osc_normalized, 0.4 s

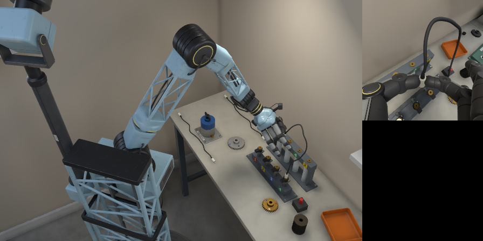R 473 -542 268, 0 -73 -68, -99 -9 10, 6, tips 0 -16 157, 30 95 177, 0 13 159, -30 95 177. Base. Camera -743 -604 1523, 65 31 -70, 36 -93 -7

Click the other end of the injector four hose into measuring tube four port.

[0.140, -0.283, -0.090, -0.321, -0.130, 0.130, 1.00, 0.000, 0.000, 0.000, 0.000, 0.000, 0.000, 0.000, 0.000, 0.000, 0.000, 0.000, 0.000, 0.000, 0.000, 0.000]
